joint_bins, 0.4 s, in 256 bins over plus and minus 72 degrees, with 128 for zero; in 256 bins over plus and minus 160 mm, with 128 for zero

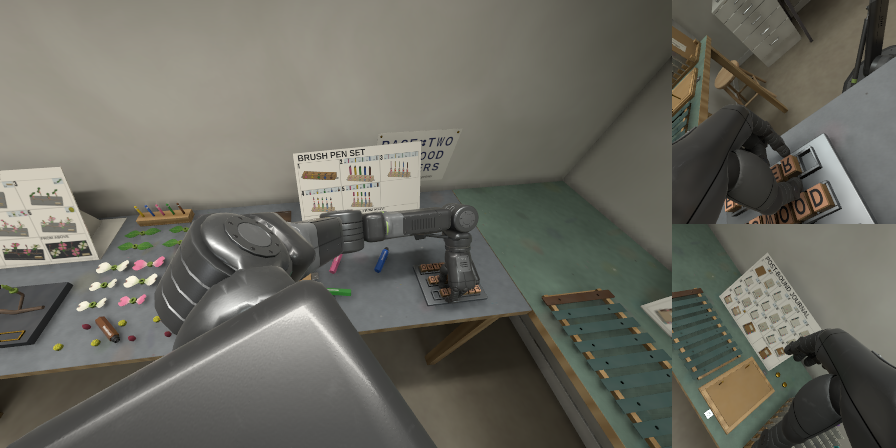R joints -7 119 22 99 109 -63 21, 444 -413 479, 0 0 -100, 100 0 0, 96, tips 15 -12 123, 21 106 124, 4 106 125, -13 107 122, -28 104 102. L joints 45 25 -46 63 83 -89 -94, 461 148 37, 1 -2 -100, 44 90 -1, 14, tips 16 -26 124, 16 -68 126, 7 -44 65, -10 -42 58, -22 -41 52. Torso joints 381. Base. Head 57 48. Camera 35 64 670, 36 55 -75, 83 -55 0

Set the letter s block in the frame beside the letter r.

128 128 128 128 128 128 128 255 128 128 128 128 128 128 128 128 128 128 128 128 128 128 128 118 147 140 163 131 134 159 42 128 128 129 129 129 128 128 128 131 128 128 131 128 129 131 128 128 128 128 128 128
